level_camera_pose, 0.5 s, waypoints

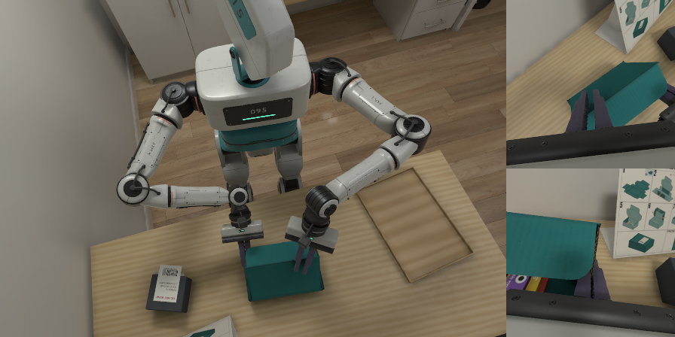R -93 1069 136, 10 54 -83, -99 2 -11, 2. L 67 968 139, -17 87 -47, -94 0 34, 12. Base. Camera 1174, -7 90 43, 100 7 0
R477767284510554417401502489002 L517742285483587453406500534012 B500500500

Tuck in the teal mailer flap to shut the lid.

R476767287510556418401501489016
